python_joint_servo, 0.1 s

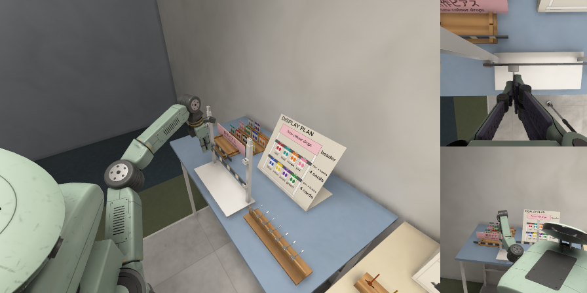R joints -102 111 82 57 72 98 21, 471 595 180, 17 6 -98, 33 -95 0, 1. Torso joints 601. Base. Camera 449 -167 747, 9 80 -60, 98 -16 -7
arm.servo_j([-1.776, 1.941, 1.432, 1.002, 1.251, 1.709, 0.361])
arm.gripper.move(0.001)
torso.move(0.601)
base.move(0.000, 0.000, 0.000)

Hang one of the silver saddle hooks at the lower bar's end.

arm.servo_j([-1.773, 1.926, 1.445, 1.010, 1.265, 1.685, 0.346])
arm.gripper.move(0.000)
